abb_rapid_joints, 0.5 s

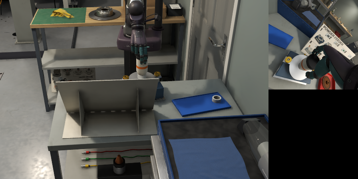R joints -10 21 -5 87 8 35 -9, 625 85 221, 0 0 -100, 98 18 0, 72, tips 15 3 124, 24 90 125, 7 90 125, -10 42 64, -21 39 59. Torso joints 644. Base. Camera 2093 168 958, -84 -7 -53, -8 100 0
MoveAbsJ [-9.8,20.8,-4.8,87.3,7.8,35.2,-9.4], vmax, fine, tool0;
g_MoveTo 72.3;
Set_thumb [15.2,3.0,124.0];
Set_index [23.8,90.3,125.1];
Set_middle [6.7,90.3,125.0];
Set_ring [-9.7,41.6,64.0];
Set_little [-21.2,39.0,59.1];
Set_torso [644.2];
Set_base [0.0,0.0,0.0];

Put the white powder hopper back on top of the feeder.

MoveAbsJ [-9.9,19.3,-5.1,83.6,7.1,40.3,-8.6], vmax, fine, tool0;
g_MoveTo 72.0;
Set_thumb [15.1,3.5,124.0];
Set_index [23.7,90.1,125.1];
Set_middle [6.7,90.1,125.0];
Set_ring [-9.7,40.3,65.8];
Set_little [-20.9,39.2,59.8];
Set_base [0.1,0.1,0.0];
